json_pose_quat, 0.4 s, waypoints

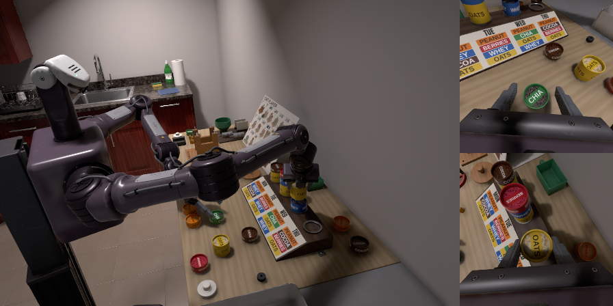R 698 -229 153, 30 40 -86, 80 -60 0, 55. L 442 -60 64, 47 -61 -64, -79 -61 0, 71. Base. Camera 112 -890 735, 40 80 -45, 88 -48 -7
{"right": {"position": [0.698, -0.229, 0.153], "rotation": [0.117, -0.865, -0.429, -0.233], "gripper": 0.055}, "left": {"position": [0.442, -0.060, 0.064], "rotation": [0.185, 0.814, -0.401, 0.378], "gripper": 0.071}, "base": [0.000, 0.000, 0.000]}

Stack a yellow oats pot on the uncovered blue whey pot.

{"right": {"position": [0.702, -0.231, 0.149], "rotation": [0.115, -0.865, -0.428, -0.234], "gripper": 0.051}, "left": {"position": [0.439, -0.061, 0.060], "rotation": [0.186, 0.813, -0.402, 0.378]}}
